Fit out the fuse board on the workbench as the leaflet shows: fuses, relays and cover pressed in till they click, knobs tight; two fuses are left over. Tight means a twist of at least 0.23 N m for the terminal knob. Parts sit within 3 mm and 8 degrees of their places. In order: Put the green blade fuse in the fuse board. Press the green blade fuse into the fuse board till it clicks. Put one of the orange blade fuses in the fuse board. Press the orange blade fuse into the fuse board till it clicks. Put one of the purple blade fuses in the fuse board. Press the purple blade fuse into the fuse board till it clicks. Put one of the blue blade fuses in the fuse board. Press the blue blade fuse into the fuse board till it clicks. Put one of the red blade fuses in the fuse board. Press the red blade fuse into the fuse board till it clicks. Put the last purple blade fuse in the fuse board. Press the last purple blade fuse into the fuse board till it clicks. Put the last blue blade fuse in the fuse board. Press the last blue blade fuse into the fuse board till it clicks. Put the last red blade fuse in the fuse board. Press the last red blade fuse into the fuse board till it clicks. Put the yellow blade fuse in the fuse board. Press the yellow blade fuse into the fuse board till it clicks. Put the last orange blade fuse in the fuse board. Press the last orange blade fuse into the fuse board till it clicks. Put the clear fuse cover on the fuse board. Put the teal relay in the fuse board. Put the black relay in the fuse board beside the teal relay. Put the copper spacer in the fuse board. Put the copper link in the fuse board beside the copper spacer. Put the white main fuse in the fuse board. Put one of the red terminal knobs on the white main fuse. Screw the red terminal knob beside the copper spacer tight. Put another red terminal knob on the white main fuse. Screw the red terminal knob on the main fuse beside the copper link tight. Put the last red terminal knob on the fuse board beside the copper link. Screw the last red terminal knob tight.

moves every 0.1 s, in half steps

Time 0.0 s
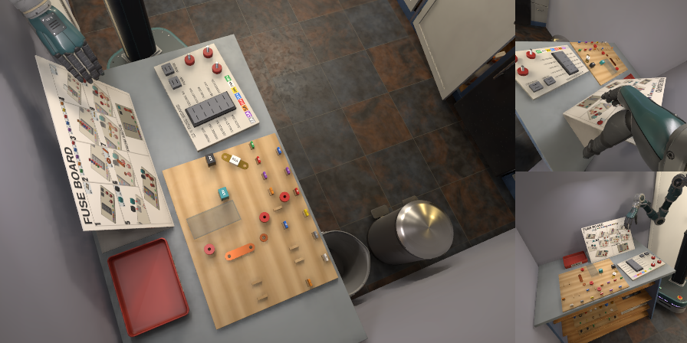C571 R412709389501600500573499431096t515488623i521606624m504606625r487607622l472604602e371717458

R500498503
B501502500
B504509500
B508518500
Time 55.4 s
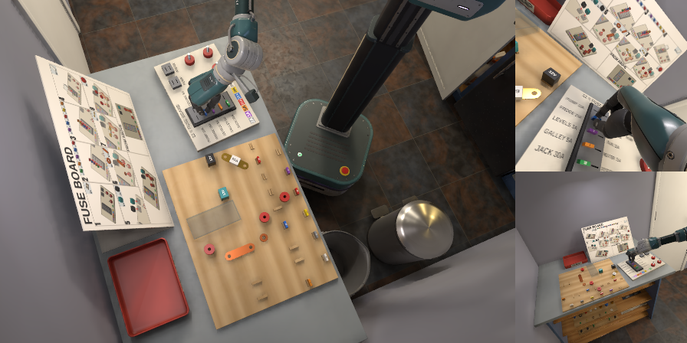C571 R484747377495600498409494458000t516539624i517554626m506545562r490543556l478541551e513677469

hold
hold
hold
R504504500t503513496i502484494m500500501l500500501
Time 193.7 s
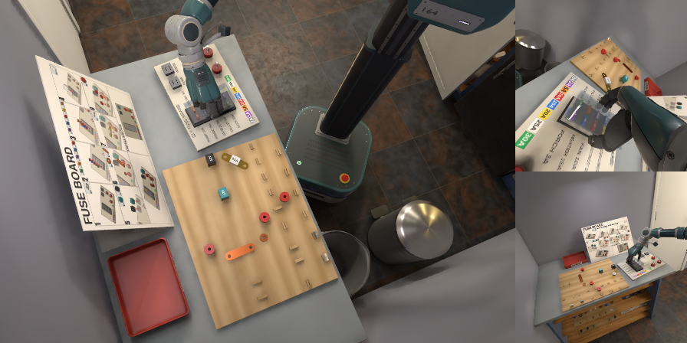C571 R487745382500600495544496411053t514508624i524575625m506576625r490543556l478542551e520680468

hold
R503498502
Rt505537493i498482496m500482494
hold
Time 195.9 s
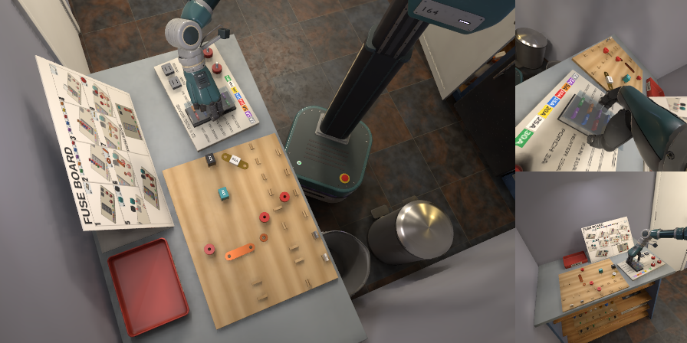C571 R487748381499600495546496411053t516508624i524575625m507575625r490543556l478542551e520680467

hold
hold
R502500501
R502496501
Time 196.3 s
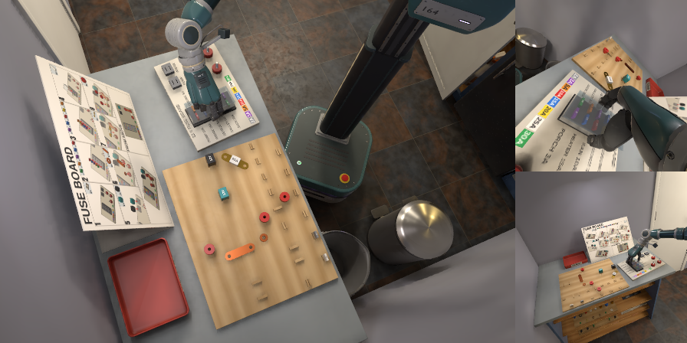C571 R487748381499600495546496411053t515508624i524575625m507575625r490543556l478542551e520680467

R503496502
R503496502
hold
hold
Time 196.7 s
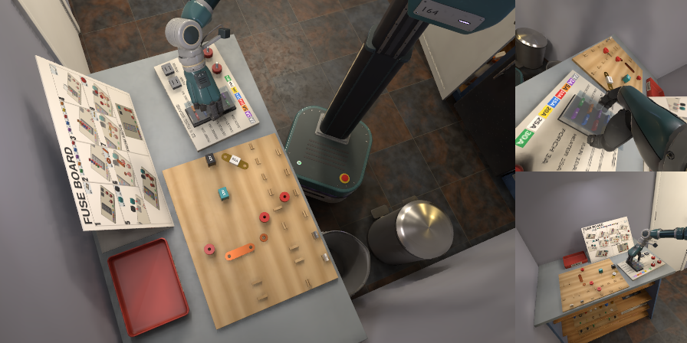C571 R487748382499600495546497411053t515508624i524575625m507575625r490543556l478542551e520680467

R502486501
R502476501501500498500
hold
R502492501t500537493i499482496m499482494
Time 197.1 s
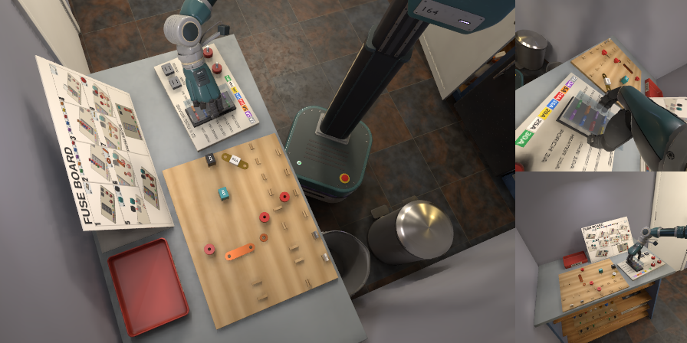C571 R487745382499600496546496411053t515508624i524575625m507575625r490543556l478542551e519679468

hold
R503498499
hold
hold
Rt504538493i498483496
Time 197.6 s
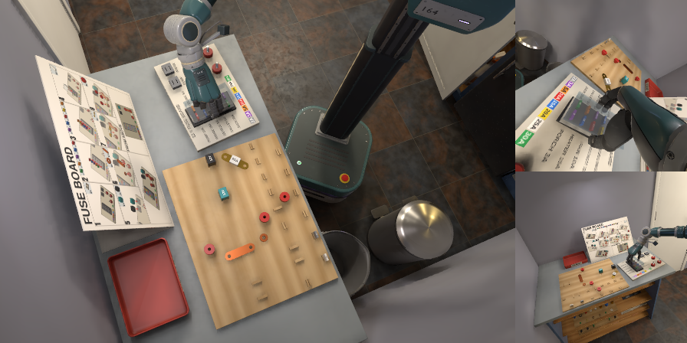C571 R487745382500600496546496411053t513507624i524575625m507575625r490543556l478542551e519679468

hold
hold
R503504499500504500500
R503506499500508500500
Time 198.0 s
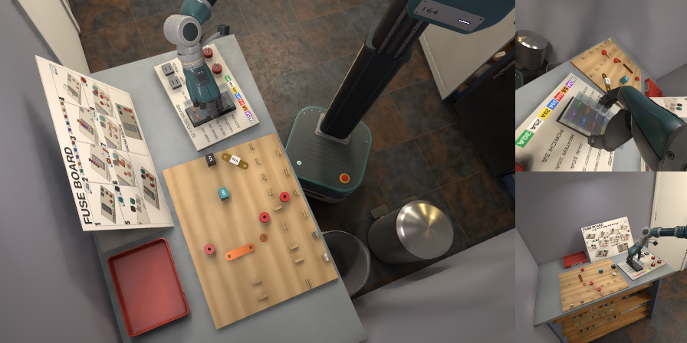C571 R487745381500600496545496411053t514507624i524575625m507575625r490543556l478542551e520679468

R503508499
R502508501499504502500
R502508501
R503508502
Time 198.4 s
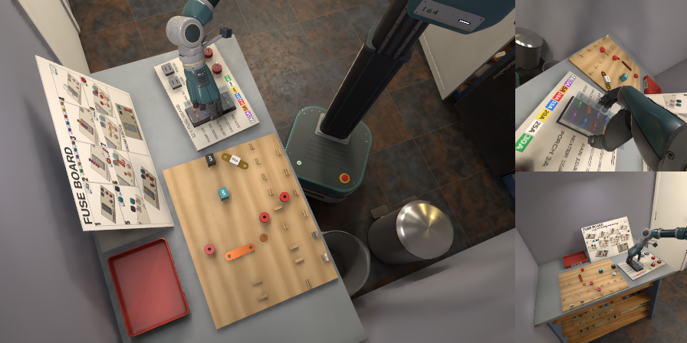C571 R487747381499600495542496409053t514507624i524575625m507575625r490543556l478542551e521680468

R504512500
R503512499
R500508500
hold
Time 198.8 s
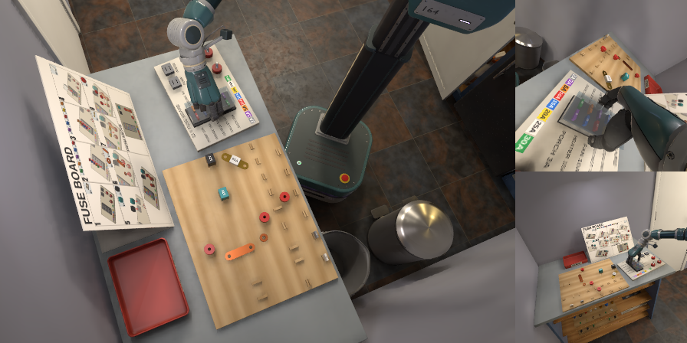C571 R487748381499600495542496409053t514507624i524574625m507575625r490543556l478542551e521681467

Rt505538493
R502506501
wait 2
R502500501
R502496501
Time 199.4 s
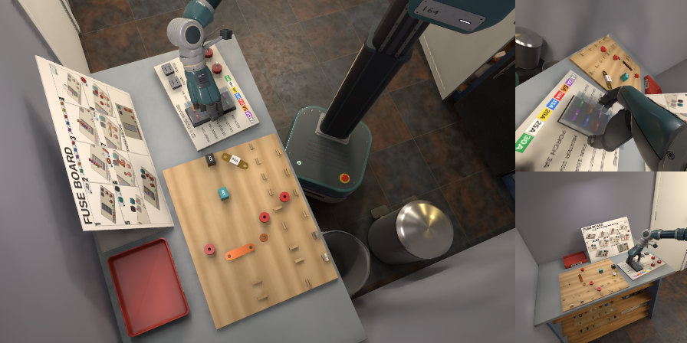C571 R487748381499600495542496409053t514507624i524574625m507575625r490543556l478542551e521681467

hold
R502496501502500501500
hold
hold
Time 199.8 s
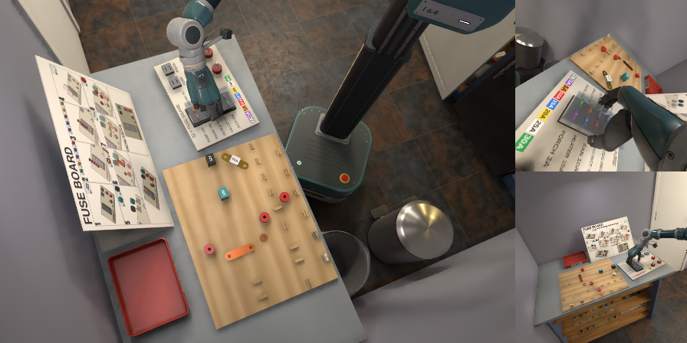C571 R487748381499600496542497410053t514507624i525575625m507575625r490543556l478542551e521680468

R502488501
R502478501e494486503
R502482501
hold
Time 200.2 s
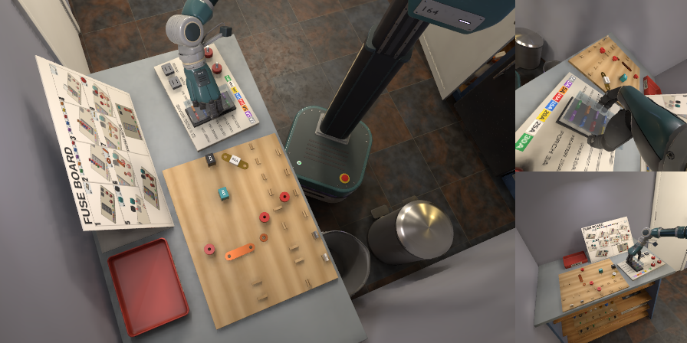C571 R487745381499600496543497410053t515507624i524575625m507575625r490543556l478542551e520678468

hold
hold
hold
R504504500499498502500
R504508500
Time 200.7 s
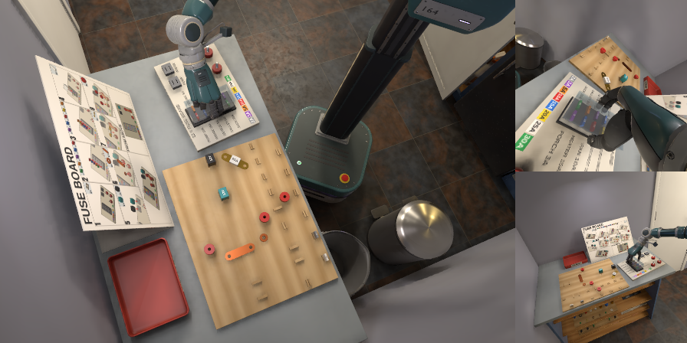C571 R487746381498600495543497410053t515507624i524575625m507575625r490543556l478542551e520679468

R503510499500498500500
R503508499
R503506499
R503508499
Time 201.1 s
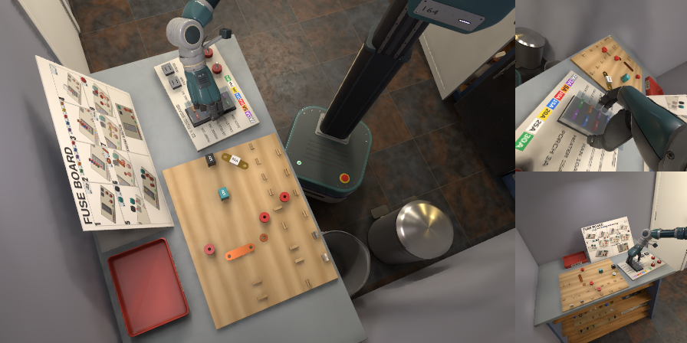C571 R487748381499600496544497410053t515507624i524575625m507575625r490543556l478542551e520680467

R503510499
R503512499
R504512500
hold
hold
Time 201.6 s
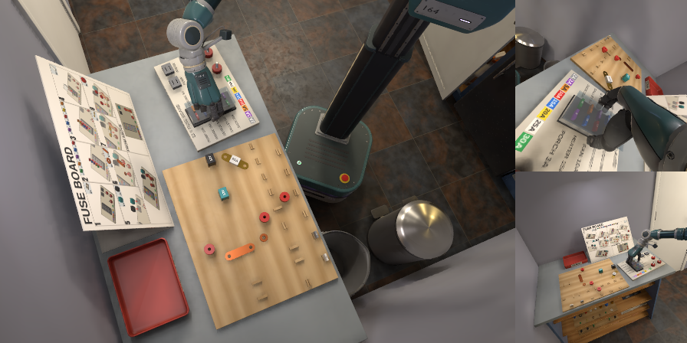C571 R487749381499600495544496410053t515506624i524574625m507574624r490543556l478542551e520680467

R502502501
R503496502
R503496502
hold
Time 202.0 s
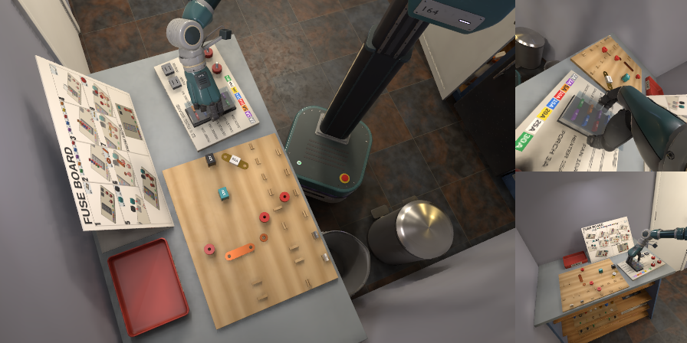C571 R487748381499600495544496410053t515507624i524574625m507575624r490543556l478542551e520680467

R503496499
hold
hold
hold
R503496502
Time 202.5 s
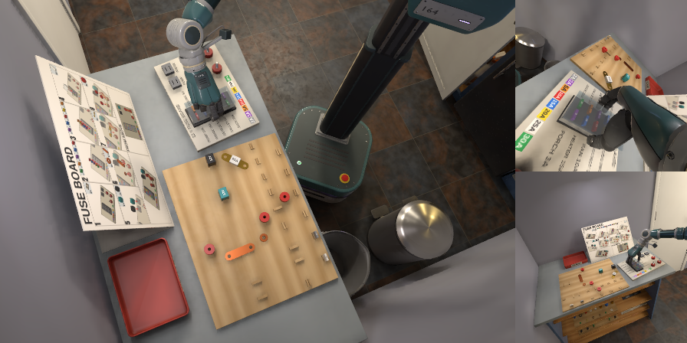C571 R487748381499600496544497410053t516507624i524574625m507575624r490543556l478542551e520680467

R503492502502500501500
R504492497504500500500
R505494496508498502500
hold
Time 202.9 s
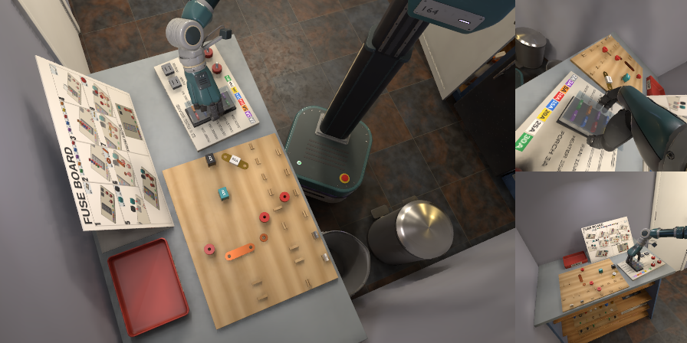C571 R487747381498600499544499410053t516507624i524574625m507575625r490543556l478542551e519678467

hold
hold
hold
R503498499
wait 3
R503500499499498502500t502539492
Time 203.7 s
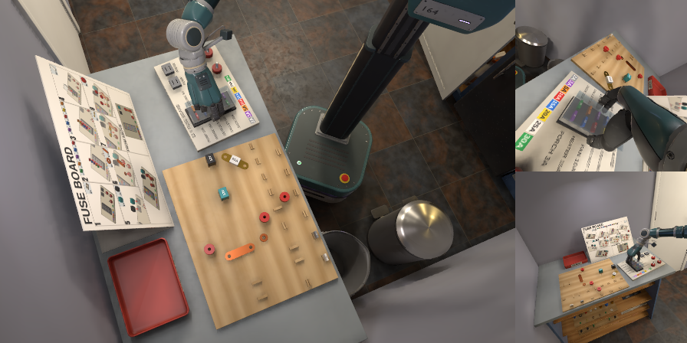C571 R487747381498600499545500411053t516507624i524574625m507575625r490543556l478542551e518678467

R504502497498498503500
R504502497
R503502499
R503504499
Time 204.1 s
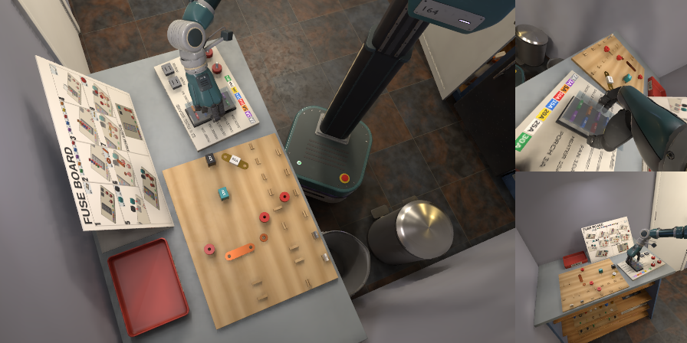C571 R487747380496600499546500411053t516507624i524574625m507575625r490543556l478542551e519678467

R503504499
R503506499
R502508501
R502514501
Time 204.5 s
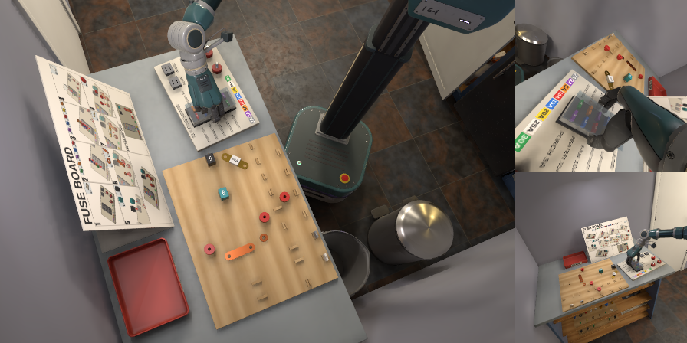C571 R487749380496600499545500411053t515507624i524574625m507575625r490543556l478542551e519679466

R503518499498500499500
hold
hold
R503508499
hold
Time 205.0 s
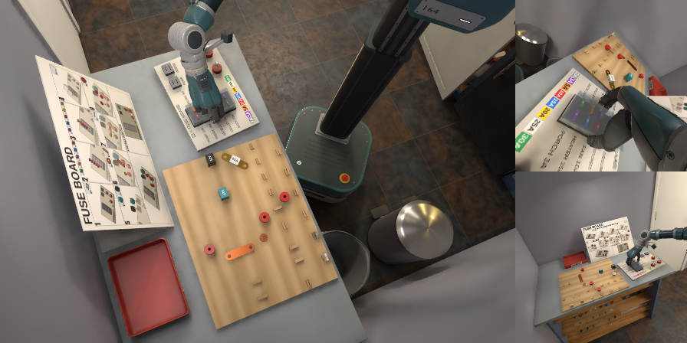C571 R487750380496600498545500411053t515507624i524574625m507574624r490543556l478542551e519680466

hold
R503502499
R503496499
R503496499
hold
